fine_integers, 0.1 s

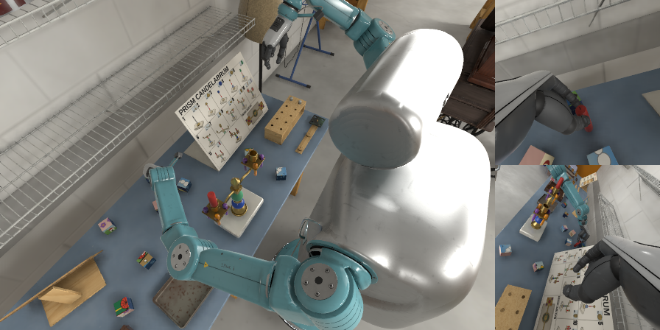R 479 -340 363, 0 -1 -100, 34 94 -1, 17, tips 15 25 124, 16 69 125, 7 44 74. L 701 91 69, 9 -41 -91, -97 -22 0, 5, tips 15 -33 124, 16 -62 125, 7 -43 71. Base. Camera 145 347 875, 31 -46 -83, -85 -52 -3
47888,-34002,36302,5380,30934,-89,1660,1481,2480,12421,1560,6894,12532,660,4384,7370,70083,9143,6885,22140,-17611,4838,477,1541,-3274,12394,1569,-6165,12471,659,-4337,7059,0,0,0

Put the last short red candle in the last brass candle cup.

47888,-34000,36301,5380,30935,-86,1689,1495,2466,12423,1555,6917,12530,656,4360,7367,70083,9142,7585,22149,-17592,4833,0,1713,-4720,11952,1761,-4890,12039,659,-4337,6758,0,-2,-1
